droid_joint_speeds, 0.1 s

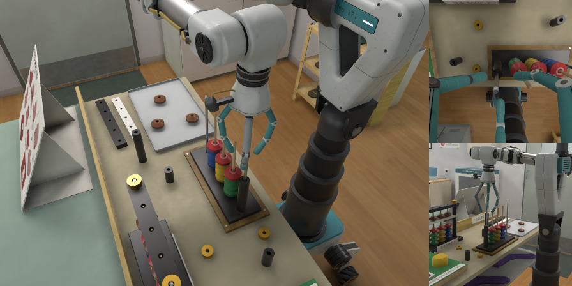R joints 96 19 -88 114 -85 92 36, 340 52 232, 1 0 -100, -50 -86 -1, 51, tips 0 -32 199, 28 16 199, -28 16 200. Torso joints 362. Base. Camera 607 465 765, -30 -63 -71, -91 42 0

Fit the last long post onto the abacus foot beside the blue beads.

[-0.07, 0.55, 0.00, 0.04, -0.07, 0.05, -0.52, 0.70, 0.000, 0.000, 0.000, 0.000, 0.000, 0.000, 0.000, 0.000, 0.000, 0.000, 0.000, 0.000, 0.00]
